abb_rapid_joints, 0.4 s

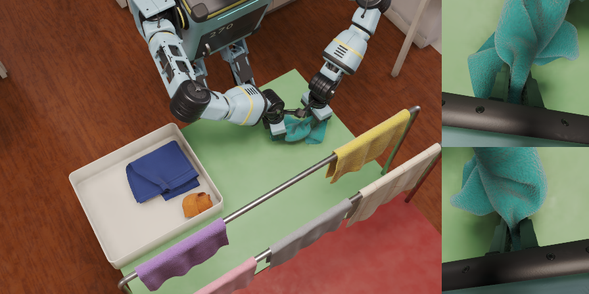R joints 116 15 -123 103 80 -46 25, 438 -13 816, 9 20 -97, 92 -38 0, 13. L joints 122 21 -128 100 95 -50 -16, 468 96 836, 1 -8 -100, -100 0 -1, 17. Torso joints 444. Base. Camera 1150 -612 2372, -44 22 -87, 51 86 -4
T_ROB_R: MoveAbsJ [115.9,14.9,-123.2,102.8,79.6,-45.9,24.5], vmax, fine, tool0;
T_ROB_R: g_MoveTo 13.1;
T_ROB_L: MoveAbsJ [122.2,21.1,-127.7,100.1,95.4,-50.3,-16.4], vmax, fine, tool0;
T_ROB_L: g_MoveTo 16.9;
Set_torso [444.0];
Set_base [0.0,0.0,0.0];

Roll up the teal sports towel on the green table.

T_ROB_R: MoveAbsJ [117.2,15.3,-122.8,103.1,82.3,-46.9,20.6], vmax, fine, tool0;
T_ROB_R: g_MoveTo 8.9;
T_ROB_L: MoveAbsJ [122.0,22.0,-126.0,101.1,94.3,-52.0,-15.6], vmax, fine, tool0;
T_ROB_L: g_MoveTo 12.9;
Set_torso [442.9];
Set_base [0.0,-0.1,0.0];
